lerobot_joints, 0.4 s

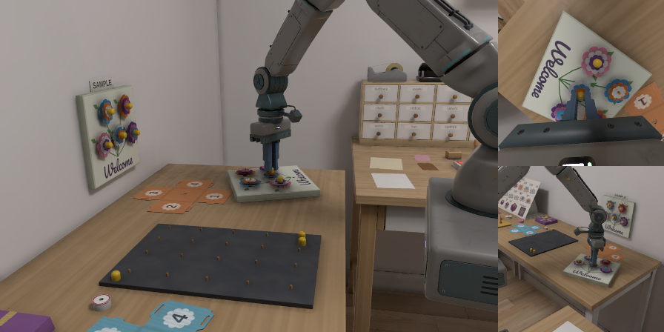R joints 12 41 -14 99 13 42 -10, 555 -200 857, 1 -1 -100, 38 92 0, 13. Torso joints 500. Base. Camera 199 814 1175, 37 -89 -28, -93 -38 -2
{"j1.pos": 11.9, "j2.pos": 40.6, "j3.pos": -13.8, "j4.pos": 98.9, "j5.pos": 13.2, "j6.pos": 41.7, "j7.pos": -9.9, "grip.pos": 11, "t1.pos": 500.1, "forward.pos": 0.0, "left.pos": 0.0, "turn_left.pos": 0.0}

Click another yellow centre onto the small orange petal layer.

{"j1.pos": 12.0, "j2.pos": 40.9, "j3.pos": -13.6, "j4.pos": 98.9, "j5.pos": 13.3, "j6.pos": 41.2, "j7.pos": -10.0, "grip.pos": 0, "t1.pos": 500.1, "forward.pos": 0.0, "left.pos": 0.0, "turn_left.pos": 0.0}
